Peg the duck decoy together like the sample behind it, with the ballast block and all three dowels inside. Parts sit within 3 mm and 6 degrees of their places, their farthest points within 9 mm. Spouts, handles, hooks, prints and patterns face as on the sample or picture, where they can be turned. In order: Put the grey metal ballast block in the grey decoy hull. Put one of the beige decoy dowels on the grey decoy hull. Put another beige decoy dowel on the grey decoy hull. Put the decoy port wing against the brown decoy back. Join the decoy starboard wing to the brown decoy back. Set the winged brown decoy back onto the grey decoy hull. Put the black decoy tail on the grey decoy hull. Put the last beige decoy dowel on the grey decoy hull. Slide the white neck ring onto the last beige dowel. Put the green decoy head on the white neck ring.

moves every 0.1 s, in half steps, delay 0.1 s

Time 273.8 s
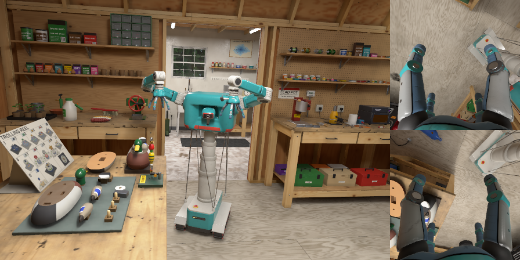C513 R435562687500600499596500472126t500427623i572500623m500572623r428500623e405528747 L557562647499600499404499528126t500573623i573500623m500427623r427500623e617532684

B522501523
R503498497 B531502525
L500500497 B540503531
B549504539
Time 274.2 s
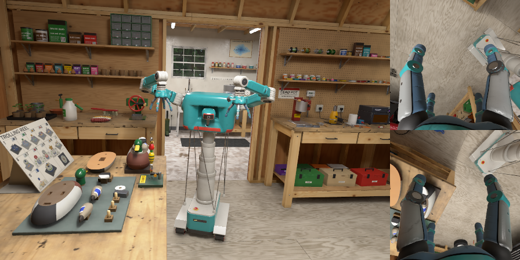C513 R443562666500600499598500482126t500427623i572500623m500572623r428500623e407528720 L569562639499600499402499517126t500573623i573500623m500427623r427500623e625532681

B556505545
B561506548
B564508550
B567510550
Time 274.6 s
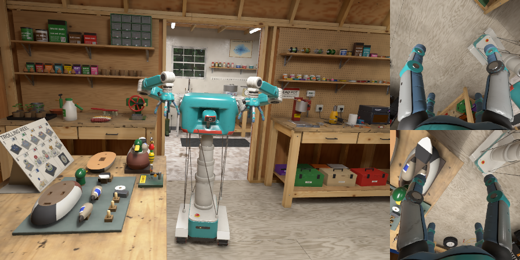C513 R461562626500600499600500501126t500427623i572500623m500572623r428500623e416528670 L590562624499600499400499498126t500573623i573500623m500427623r427500623e638532675

B568511549
R503498500 B569512549
B567514547
L502498501 B564515543
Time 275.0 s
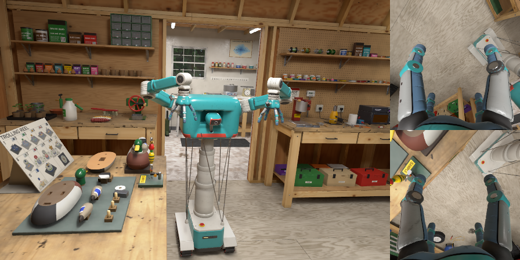C513 R490562584500600500598500522126t500427623i572500623m500572623r428500623e436528618 L616562609499600499403499477126t500573623i573500623m500427623r427500623e652532670

B560517538
B555518532
B549519526
B542521518
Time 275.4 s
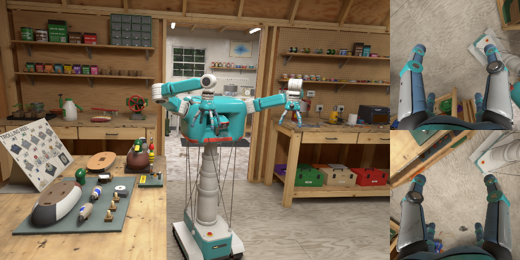C513 R517563558500600500593500537126t500427623i572500623m500572623r428500623e454528588 L637563602499600499407499462126t500573623i573500623m500427623r427500623e661532668

B535522510
R495496506 B527523500
L496494505 B518523491
hold
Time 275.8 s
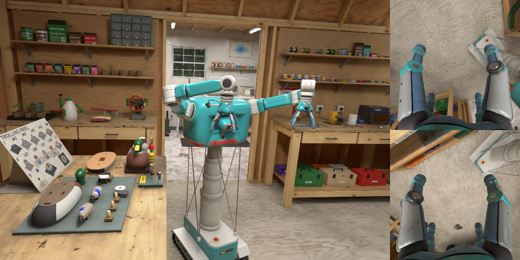C513 R537563542500600500588500547126t500427623i572500623m500572623r428500623e470528566 L652563599499600499412499453126t500573623i573500623m500427623r427500623e668532667

L495496503
hold
hold
hold
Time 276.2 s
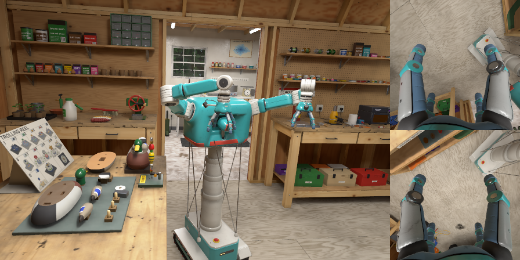C513 R532562543500600500590500543126t500427623i572500623m500572623r428500623e467528569 L649562595500600499410499456126t500573623i573500623m500427623r427500623e668532662

hold
hold
L500496503
hold
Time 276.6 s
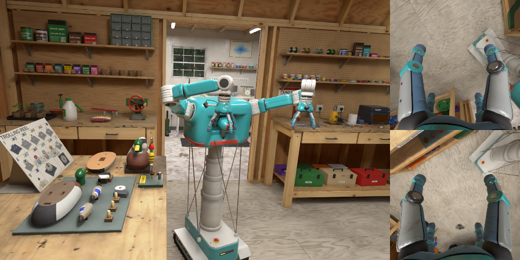C513 R532563543500600500590500543126t500427623i572500623m500572623r428500623e467528569 L649563595500600499410499456126t500573623i573500623m500427623r427500623e668532662

hold
B501500499
B507500494
B519500484
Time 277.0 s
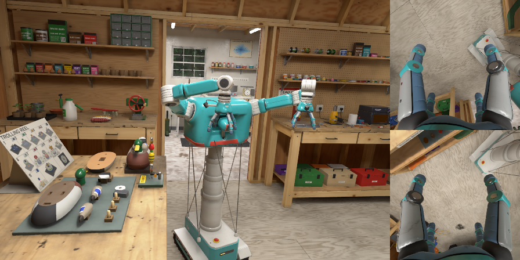C513 R532563543500600500590500543126t500427623i572500623m500572623r428500623e467528569 L649563595500600499410499456126t500573623i573500623m500427623r427500623e668532663

B530499469
R502504491 L502504488 B538498452
R494500498 B546496443
B554494441
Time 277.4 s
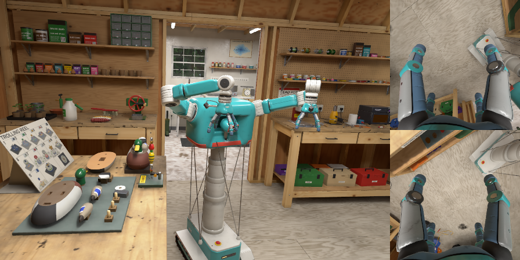C513 R530563534500600500592500539126t500427623i572500623m500572623r428500623e466528563 L650563580499600499408499461126t500573623i573500623m500427623r427500623e672532646

R500498497 B561492441
B565491441
B568489442
B570488452
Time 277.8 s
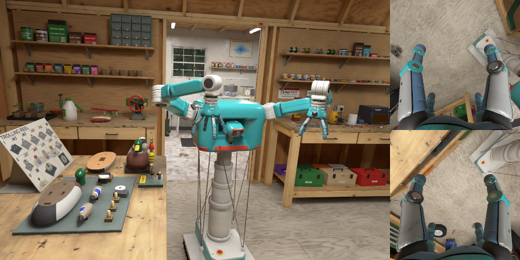C513 R512562516500600500598500519126t500427623i572500623m500572623r428500623e455528558 L638563537499600499402499480126t500573623i573500623m500427623r427500623e673532597

B570487459
B567486460
B563484464
R499498502 B558483470
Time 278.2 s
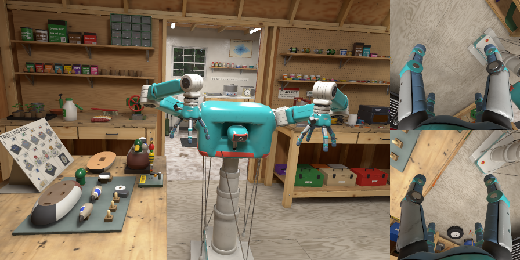C513 R489562495500600500600500497126t500427623i572500623m500572623r428500623e442528547 L617563487499600499400499502126t500573623i573500623m500427623r427500623e663532533

B552482476
B545481482
B536480491
B527479500
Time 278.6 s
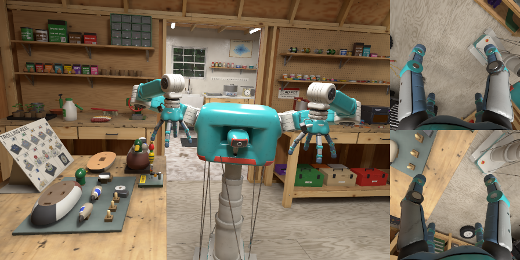C513 R475563484500600500599500485126t500427623i572500623m500572623r428500623e436528543 L601563461499600500401499514126t500573623i573500623m500427623r427500623e655532506

L504494508 B518478509
R503494505
hold
hold
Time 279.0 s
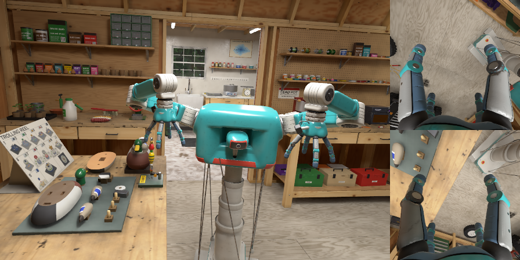C513 R474563478500600500599500485126t500427623i572500623m500572623r428500623e435528536 L600562455499600499401499514126t500573623i573500623m500427623r427500623e654532500

hold
hold
hold
hold
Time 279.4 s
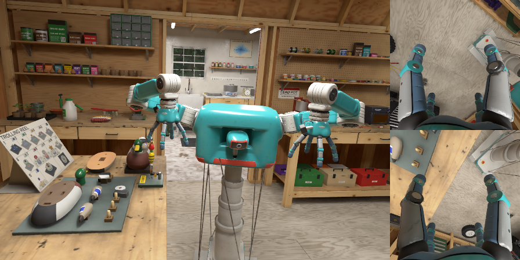C513 R473563478500600500599500484126t500427623i572500623m500572623r428500623e435528537 L599563455499600499401499515126t500573623i573500623m500427623r427500623e653532499

hold
hold
hold
R484510513500496500500t500502501i498500501m500498501r502500501 B500500500
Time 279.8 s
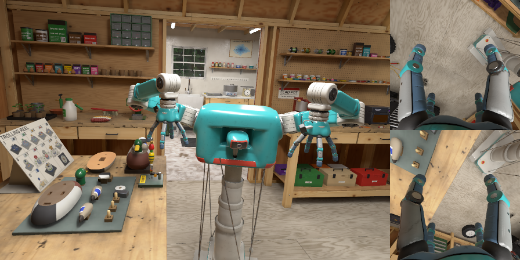C513 R473562479500600500599500484126t500427623i572500623m500572623r428500623e435528537 L599562455499600499401499515126t500573623i573500623m500427623r427500623e653532499

R464524525500490500500t500509503i487500504m500487504r513500504
R441542539500480500500t500505500i496500500m500495500r505500500
R436560536500468500500t500506499i494500499m500494499r506500499 L504496501
R435570531500462500500t500507498i494500498m500495498r505500498
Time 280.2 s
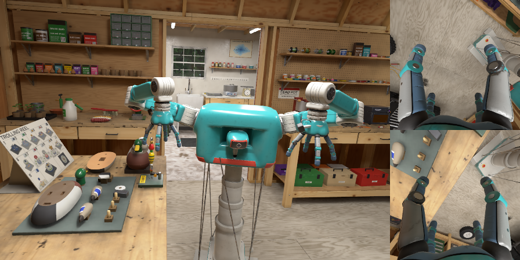C513 R466568485500600499600500492118t500434625i565500626m500565626r435500626e429531544 L598562456499600499401499516126t500573623i573500623m500427623r427500623e653532499

R434566539500462500500t500505501i492500501m500492501r508500501 L505498504500498500500
R430564546500462500500t500499499i501500499m500500499r500500499
R427568546500464500500t500505499i495500499m500494499r506500499 L497496503
R429570542500464500500t500509499i492500499m500492499r508500499 L496498499500502500500
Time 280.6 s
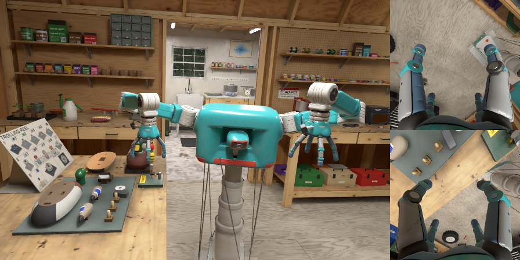C513 R451583491500600500598500520107t500438624i560500625m500559625r441500625e419537555 L600562456499600499401499514126t500573623i573500623m500427623r427500623e654532500

R431570542500464500500t500511500i490500499m500490499r510500499
R432570544500464500500t500509500i489500500m500489500r511500500 L499496502
R432570544500462500500t500507500i489500500m500489500r511500500
R431572539500462500500t500505500i488500500m500488500r512500500
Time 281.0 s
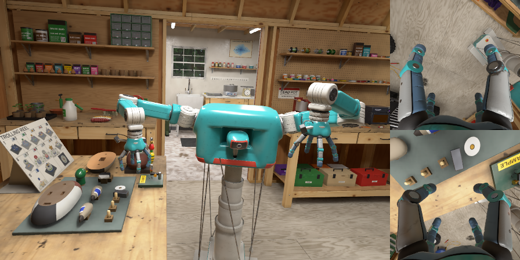C513 R434601501500600500587500549084t500450623i549500623m500548623r452500623e412542571 L599562455499600499401499515126t500573623i573500623m500427623r427500623e653532499

R438568534500466500500t500505500i488500500m500488500r512500500
R453554528499476502500t500507500i495500500m500495500r505500500
R469538521499486502500t500508500i495500500m500495500r505500500
R483522512t500504499i492500498m500492498r508500498
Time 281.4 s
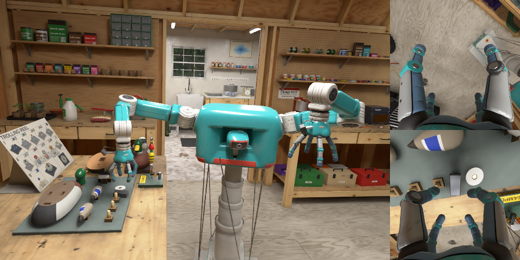C513 R423613507500600500576500566068t500456623i538500623m500537623r463500623e411544577 L599562455499600499401499515126t500573623i573500623m500427623r427500623e653532499

R492508504500498500500t500516496i474500491m500474491r526500491
R499500502t500503500i498500500m500498500r502500500
Rt500514497i485500496m500486496r514500496
Rt500497502i512500504m500513504r487500504
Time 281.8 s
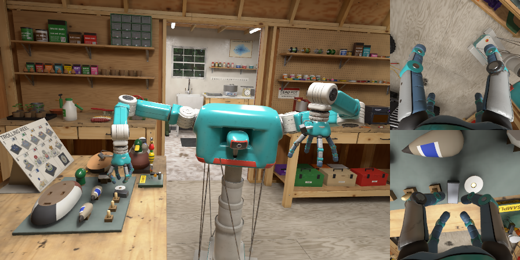C513 R421617509500600500574500568043t500467622i525500621m500524620r476500620e410544578 L599562455499600499401499515126t500573623i573500623m500427623r427500623e653532499

hold
hold
hold
R498512499500502500500t500498500i503500500m500503500r497500500
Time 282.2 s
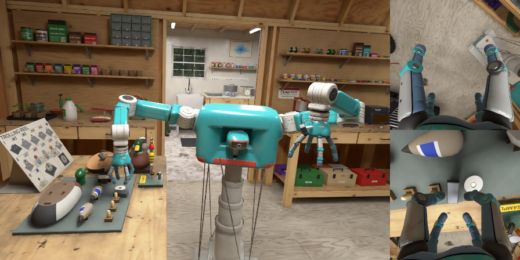C513 R421617509500600500574500568054t500466623i533500623m500533623r467500623e410544578 L599562455499600499401499515126t500573623i573500623m500427623r427500623e653532499

R495528496500504500500t500498500i503500500m500503500r497500500
R495534496500506500500t500498500
R495528496500506500500
R498516499
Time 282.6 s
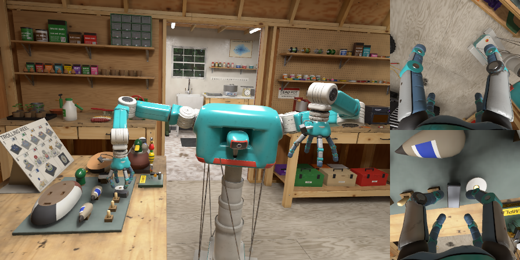C513 R420623508500600500576500565059t500464623i536500623m500536623r464500623e410547576 L599563455499600499401499515126t500573623i573500623m500427623r427500623e653532499

R500506500e501498496
Re502492494
hold
hold
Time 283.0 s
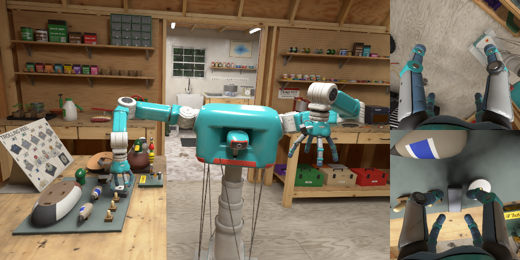C513 R420625507500600500576500565059t500464623i536500623m500537623r463500623e410547575 L599562455499600499401499515126t500573623i573500623m500427623r427500623e653532499

hold
R500504500t500503499i496500499m500496499r504500499
R500512500t500511497i484500496m500484496r516500496
R502516501t500504499i494500499m500494499r506500499
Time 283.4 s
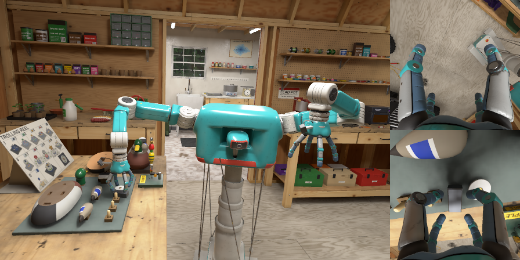C513 R420625507500600500576500565056t500465623i534500623m500535623r465500623e410547574 L599562455499600499401499515126t500573623i573500623m500427623r427500623e653532499

R500516503t500511498i484500496m500485496r516500496
R500514503t500498502i505500502m500504502r496500502
R500510500500502500500t500500502i501500502m500500502r499500502
R500510500t500499501i499500501m500500501r501500501
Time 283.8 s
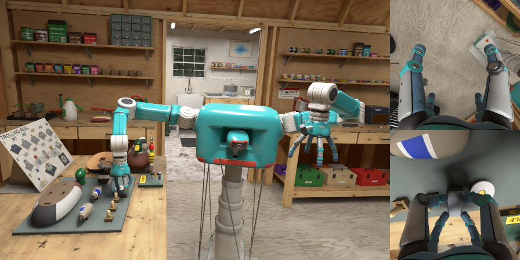C513 R420628507500600500576500565040t500472622i526500622m500526621r474500622e410548574 L600562455499600499401499515126t500573623i573500623m500427623r427500623e653532499

R500506500t500505498i492500498m500493498r507500498
Rt500506498m500491497r509500497
Rt500506498i490500497m500490497r510500497
Rt500507498i489500497m500489497r510500497
